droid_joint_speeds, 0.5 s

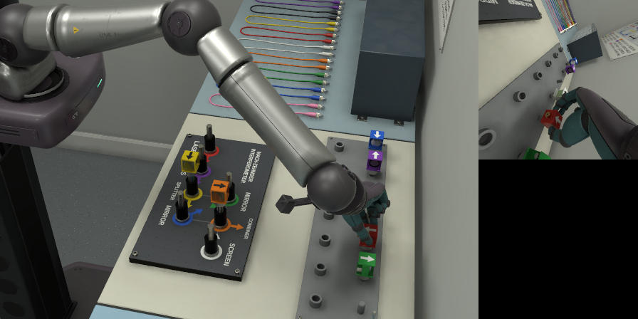R joints 5 77 -30 48 -99 -70 30, 743 -74 63, 44 0 -90, 0 100 0, 29, tips 15 23 124, 23 67 125, 6 68 125, -10 40 66, -22 39 60. Torso joints 786. Base. Camera 679 -925 915, -16 75 -64, 98 22 0

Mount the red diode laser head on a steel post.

[0.00, 0.00, 0.00, 0.00, 0.00, 0.00, 0.00, 0.88, 0.002, 0.021, -0.004, -0.001, -0.009, -0.002, 0.000, -0.006, -0.001, 0.000, 0.000, -0.006, 0.001, 0.002, -0.006, 0.000, 0.000, 0.000, 0.000]
